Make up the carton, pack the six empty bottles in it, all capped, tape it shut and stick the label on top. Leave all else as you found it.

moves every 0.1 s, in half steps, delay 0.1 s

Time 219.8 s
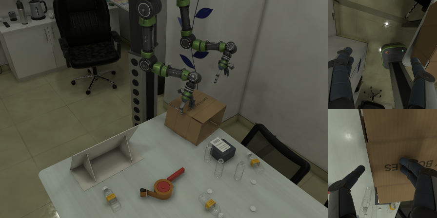C539 R542794617504600504567494574080t500451646i512548647m488548647e477737672 L615784703500600500432500426126t500575645i512426647m488426647e551736757

R493462495
hold
hold
R498498500
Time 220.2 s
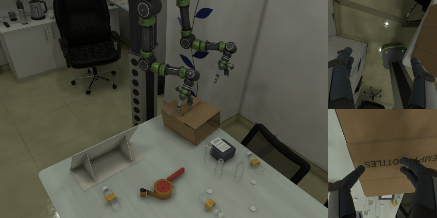C539 R541790616504600504567495574081t500451646i512549647m488548647e477737672 L615785703500600500432500426126t500575645i512426647m488426647e551736757

hold
hold
hold
hold
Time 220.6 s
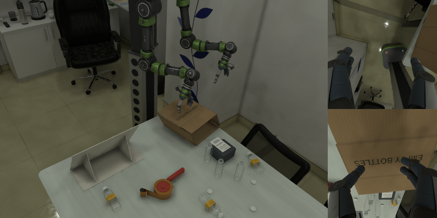C539 R541790616504600504567495574081t500451646i512549647m488548647e477737672 L615784703500600500432500426126t500575645i512426647m488426647e551736757

hold
hold
hold
L476484520497498494500
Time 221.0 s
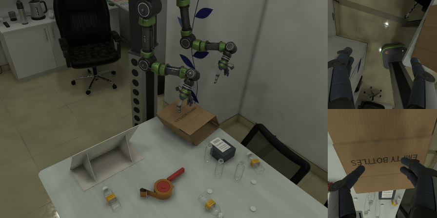C539 R541790616504600504567495574081t500451646i512549647m488548647e477737672 L615784703500600500432500426126t500575645i512426647m488426647e551736757

L451472539493498489500
L431458557491496485500
L427456557491496485500
L446464543493496489500
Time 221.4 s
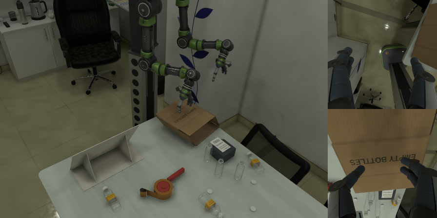C539 R541790616504600504567495574081t500451646i512549647m488548647e477737672 L608780709506600497433502426126t500575645i512426647m488426647e538737764

hold
L491492507500498498500
hold
L500500500
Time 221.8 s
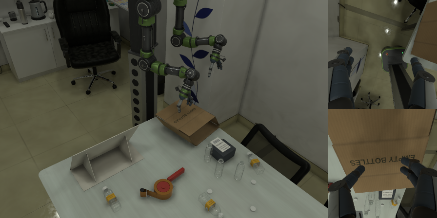C539 R541790616504600504567495574081t500451646i512549647m488548647e477737672 L603777713510599495435503424126t500575645i512426647m488426647e533737766

hold
B498499499
B490495494
R496498502 B480488488
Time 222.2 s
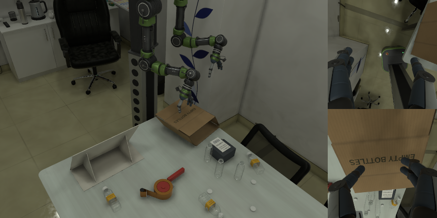C539 R540790616504600504568495573081t500451646i512549647m488548647e475737672 L602777712510599495434503425126t500575645i512426647m488426647e532737766

B468482481
B459477475
B450473470
B445470467
